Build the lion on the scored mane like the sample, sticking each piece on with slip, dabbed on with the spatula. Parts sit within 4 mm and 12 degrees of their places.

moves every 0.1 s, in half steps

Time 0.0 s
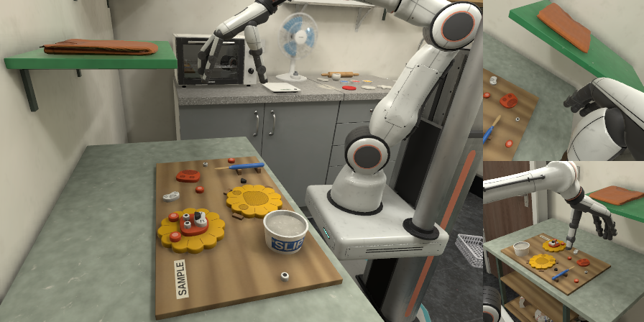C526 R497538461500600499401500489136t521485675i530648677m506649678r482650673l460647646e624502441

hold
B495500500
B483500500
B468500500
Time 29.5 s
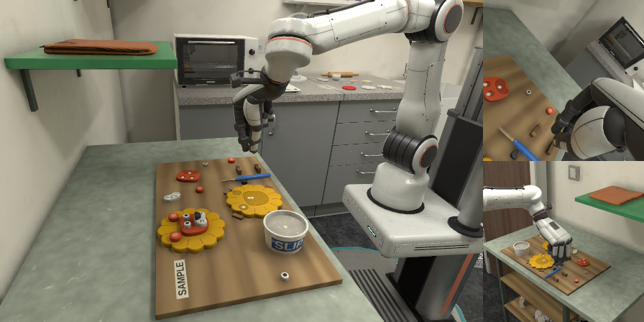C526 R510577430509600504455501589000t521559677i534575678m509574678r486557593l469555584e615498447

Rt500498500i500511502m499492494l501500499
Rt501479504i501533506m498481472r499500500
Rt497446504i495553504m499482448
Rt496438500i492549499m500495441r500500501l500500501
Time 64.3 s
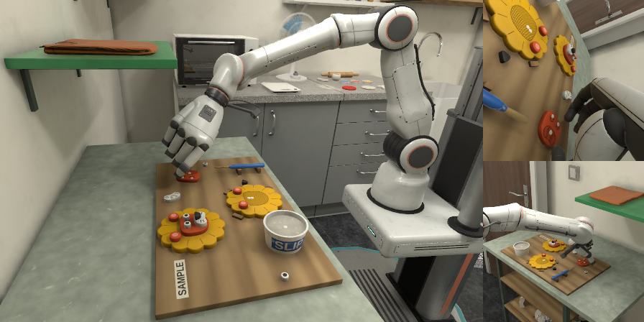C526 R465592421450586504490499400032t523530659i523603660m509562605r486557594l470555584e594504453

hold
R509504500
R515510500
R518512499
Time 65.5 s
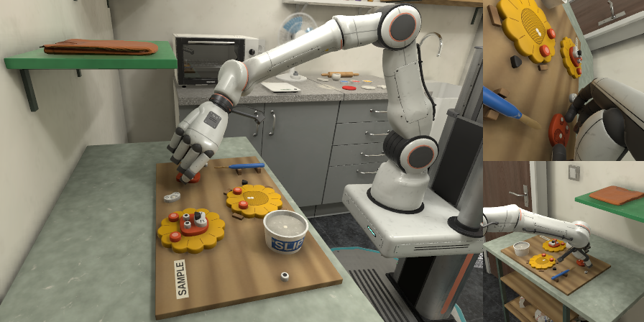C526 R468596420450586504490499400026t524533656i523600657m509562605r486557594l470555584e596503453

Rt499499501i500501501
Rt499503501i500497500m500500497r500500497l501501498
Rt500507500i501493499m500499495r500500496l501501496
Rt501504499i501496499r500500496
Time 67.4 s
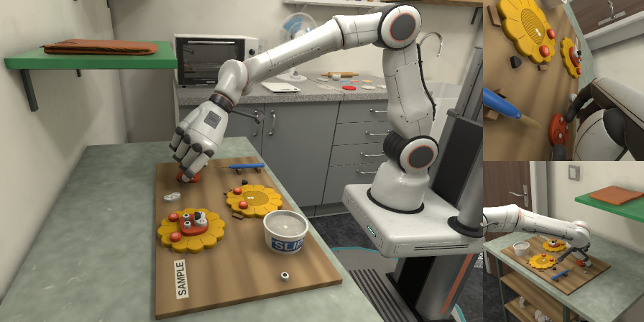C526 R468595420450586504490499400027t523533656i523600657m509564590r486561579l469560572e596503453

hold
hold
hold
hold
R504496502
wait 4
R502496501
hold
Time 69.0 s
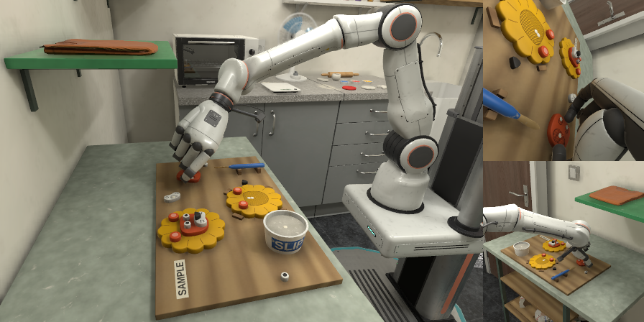C526 R468594420450586504490499400027t523533656i523600657m509564589r486561579l469560572e597503453

R502480501t498499501
R490484502t499498502i499502502m500499504r500499502l500499502
R479492502i499502502m500499508r500496505l501497507
R486500502499500497500t500498501i499502501m500500508r500497508l501498505
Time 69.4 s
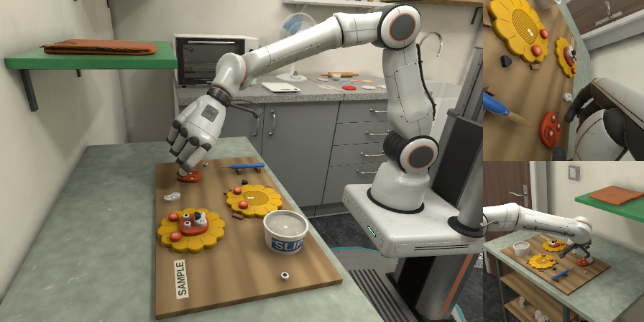C526 R466592420450586504490499400029t522531658i523602660m509562594r486559582l469558575e595503453

Rm500500509r500499505l501498507
R502498501i500501500m500499508r500500503l500500504
Rt500499500r500500503
R502496501m500500503l501500502
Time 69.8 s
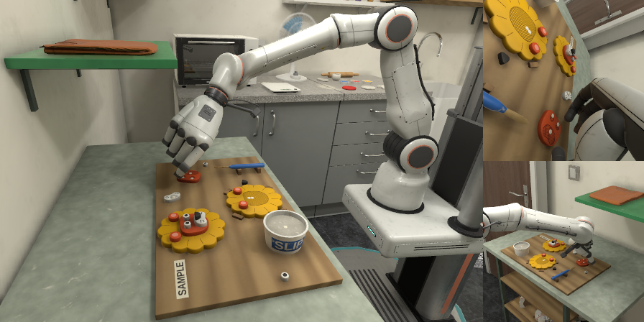C526 R465592421451587504490499400031t522530659i522603661m509562604r486557588l469557581e594504453

R502492501r500500503
R502488501r500500503l501499502
R502482501501504503500r500500503
R502480501501508503500r500500503l500499501
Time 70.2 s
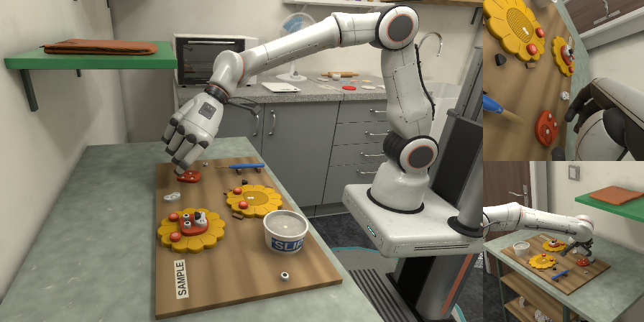C526 R465590421450587505489499401032t522530659i522603661m509562605r486557592l470556584e595503453

R504498500500508500500
R504520500500506500500
R502520501
R502504501
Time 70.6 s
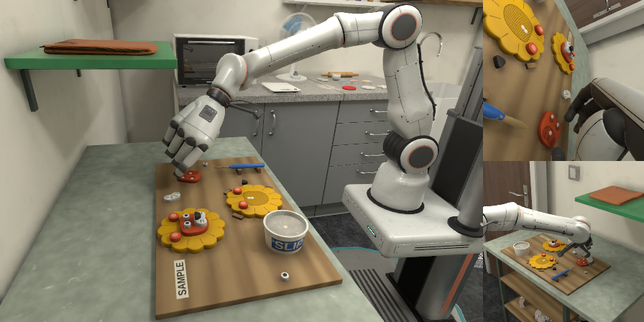C526 R465592420450587507484499401032t522529659i522603661m509562605r486557594l469555584e596503453

hold
hold
R508504501
R515508500500502500500
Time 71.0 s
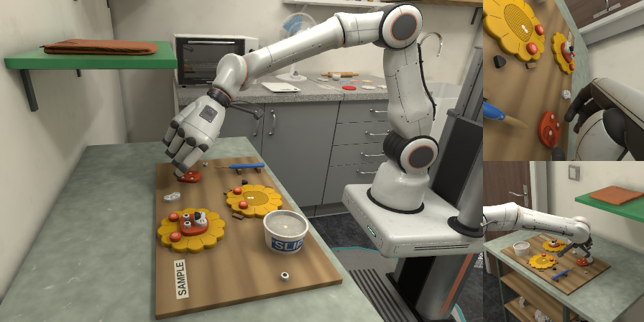C526 R466592420450586507485499401032t522529659i522603661m509562605r486557594l469555584e597503453

R518510499
R516510498500500500500
R509510500
R504506502
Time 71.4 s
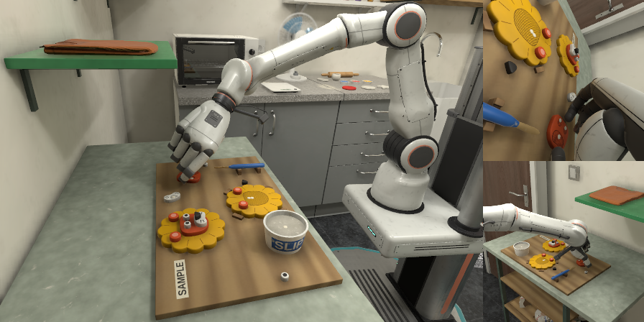C526 R469595420450586508484499401032t522529659i522603661m509562605r486557594l469555584e598502453

R502502501
hold
Rt501503496i501498496
Rt501505496i501496496
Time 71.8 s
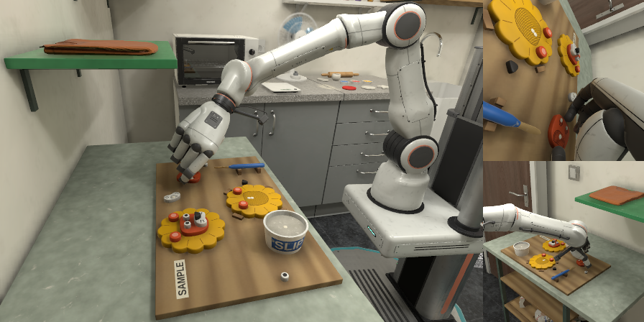C526 R469595420450587508484499401029t523531656i523602658m509562605r486557594l469555584e598502453

Ri501496497
Rt500503499i500496499
Rt499498502i500499499
Rt500501502i501496499m500500498r500500498l501500499
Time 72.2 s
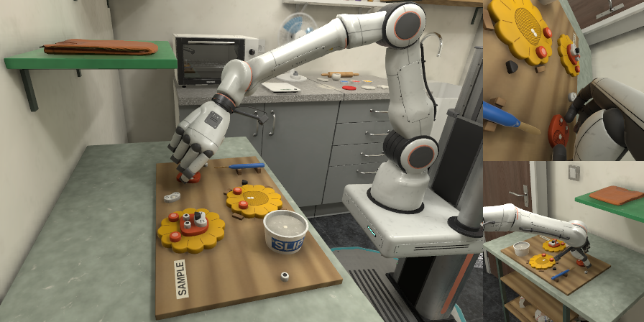C526 R469595420450587507484499401027t522532656i524599656m509562605r486557594l469555584e598502453

Rt500506500i501493497m500499495r500500496l501501496
Rt501509497i501491497r500500496
Rt501509497m500500495r500500496l501501496
Rm500500495r500500496l501501497
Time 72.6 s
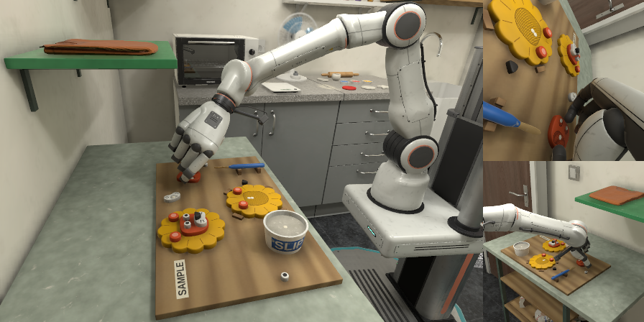C526 R469595420450587508484499401026t522532657i524598656m509562599r486557589l470557579e598502453

Rr500500496l501501497
Rt501509497m500500496r500501496l500501497
Rm500500496r500501496l500501497
hold
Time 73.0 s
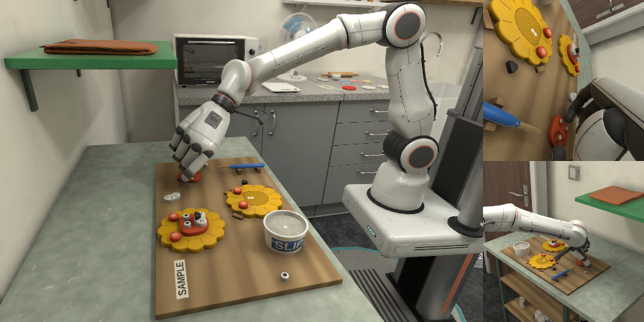C526 R469595420450587508484499401026t523532657i524598656m509562593r486558584l470558575e598502453

Rm500501496r499501496l500501497
hold
R502494501
R502488501m500502498r500502499l500501499
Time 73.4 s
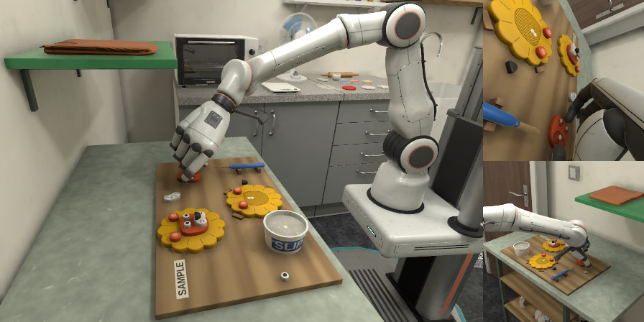C526 R469595420450587507484499401027t523532657i524598656m509563590r486558581l469559573e598502453

R501470498500504500500
R500456496500510500500
R497458488500518500500r499502499
R493472481500528500500
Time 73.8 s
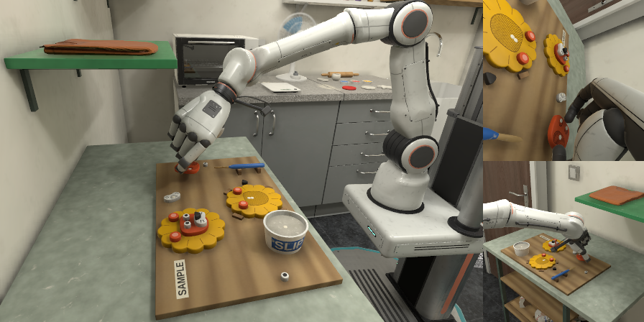C526 R468587419452587513474500404028t523532657i524598656m509564589r486561580l469560572e601501452

R490484478502534501500
R491492476502536501500
R491498476499534502500
R491498476499532502500
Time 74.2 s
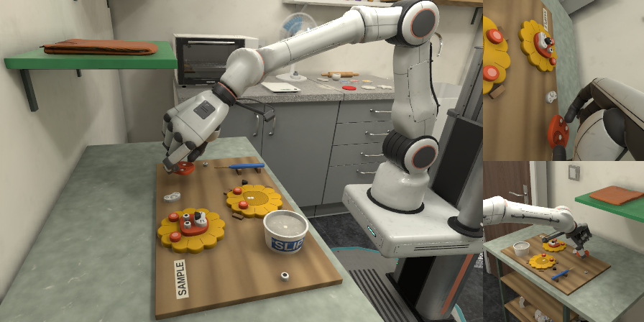C526 R466586414458587525449500414028t523532657i524598656m509564589r485561579l469560572e603501449

R495498478501530503500
R495498478501528503500
R496498479501526503500
R501498478499528502500
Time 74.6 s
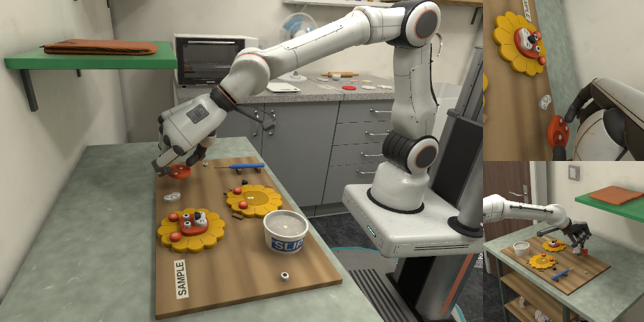C526 R464587410464587534431500427028t523532657i524598656m509564589r485561579l469560572e602501446

R505498478499530502500
R514498478502530501500
R527498475502534501500
R545498472502536501500
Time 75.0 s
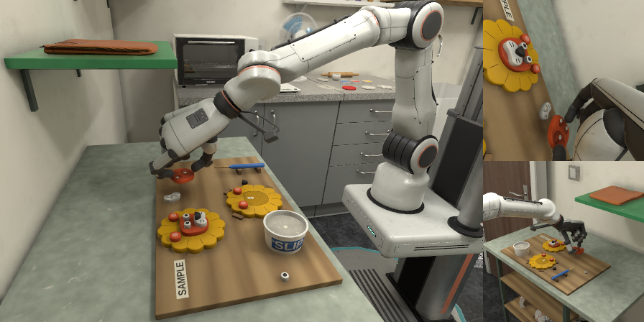C526 R469586405474587542415500447028t523532657i524598656m509564589r485561579l469560572e602502442

R566498470502534501500
R584498474502528501500
R597498480500522500500
R604498483501518498500
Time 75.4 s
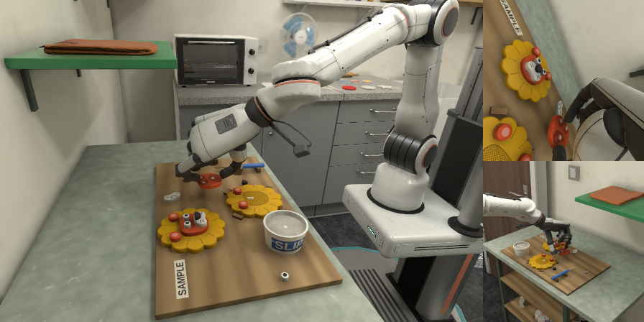C526 R488586399481587546407498464028t523532657i524598656m509564589r485561579l469560572e610499441

R603500485502516496500
R599502485502514496500
R591504488502512496500
R572512491502510496500
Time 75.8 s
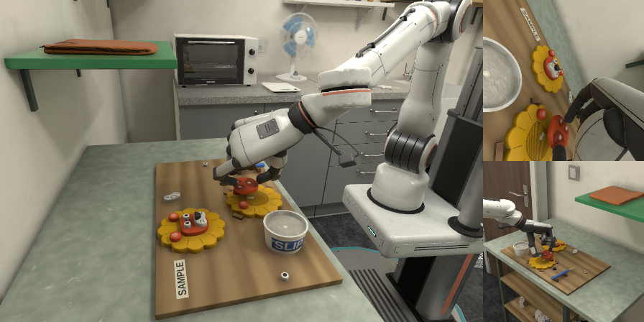C526 R508587396485587547404498473028t523532657i524598656m509564589r485561579l469560572e620497445

R546522495
R524520500501504494500
hold
hold
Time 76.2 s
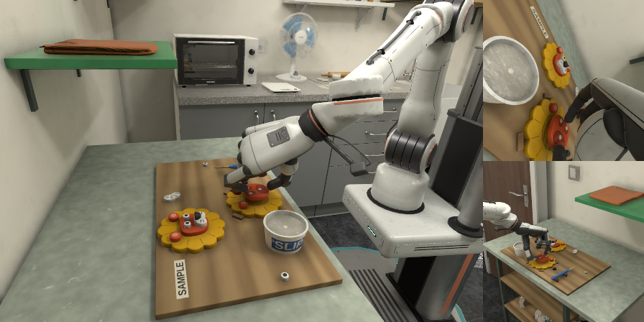C526 R512590395488587548403500476028t523532657i524598656m509564589r485561579l469560572e621497445

hold
hold
hold
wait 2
R499504502499504502500
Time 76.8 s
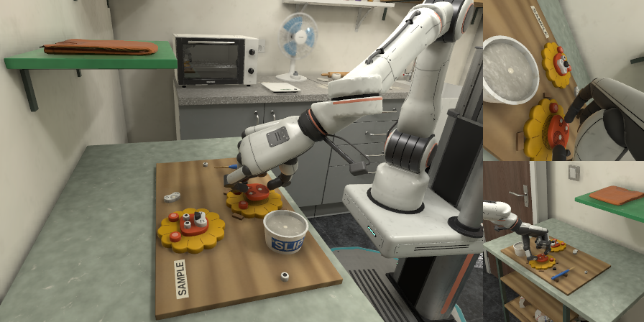C526 R512590395488587548403500476028t523532657i524598656m509564589r485561579l469560572e621497445

R498510499499508502500
R500512500
R501508503
R501504503
